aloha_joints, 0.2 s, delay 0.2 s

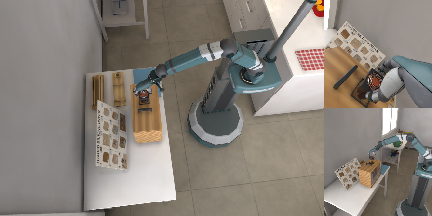R joints 87 40 75 27 6, 115 -701 1132, 6 -2 -100, -3 -100 1, 55, tips 15 12 124, 21 81 126, 4 82 126. Torso joints 736. Base. Camera 777 -693 2426, -39 7 -92, 14 99 1
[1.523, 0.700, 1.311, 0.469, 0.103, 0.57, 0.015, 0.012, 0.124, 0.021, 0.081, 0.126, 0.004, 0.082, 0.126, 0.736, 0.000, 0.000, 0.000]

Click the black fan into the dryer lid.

[1.526, 0.700, 1.311, 0.469, 0.103, 0.41, 0.016, 0.033, 0.122, 0.020, 0.068, 0.124, 0.004, 0.074, 0.124, 0.736, -0.001, 0.000, -0.002]
